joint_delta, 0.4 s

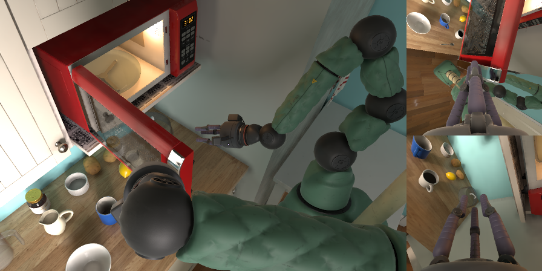R joints 12 -33 49 135 -146 50 -124, 401 -350 405, 76 -48 -44, 38 -23 90, 28. L joints -17 30 -12 70 20 82 16, 554 -4 706, 4 -67 -74, -1 -75 67, 2. Torso joints 484. Camera 536 302 1190, -14 -63 -77, -99 14 6

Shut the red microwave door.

R542532617493428581596500 L452483537569564372496498
